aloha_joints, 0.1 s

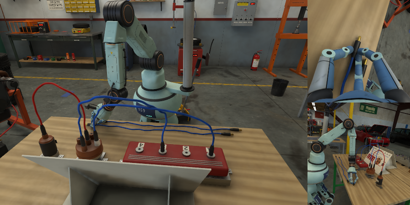R joints -4 34 134 -94 41 -106, 353 -133 16, 15 -64 -76, -93 -35 10, 7, tips 0 -23 145, 6 1 147, -4 2 147. Torso joints 271. Base. Camera 900 594 555, -76 -48 -44, -53 85 -1
[-0.077, 0.594, 2.332, -1.644, 0.717, -1.845, 0.05, 0.000, -0.023, 0.145, 0.006, 0.001, 0.147, -0.004, 0.002, 0.147, 0.271, 0.000, 0.000, 0.000]

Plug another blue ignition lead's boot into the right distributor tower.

[-0.077, 0.578, 2.331, -1.610, 0.714, -1.889, 0.14, 0.000, -0.003, 0.136, -0.022, -0.012, 0.124, 0.022, -0.013, 0.124, 0.270, 0.000, 0.000, 0.000]
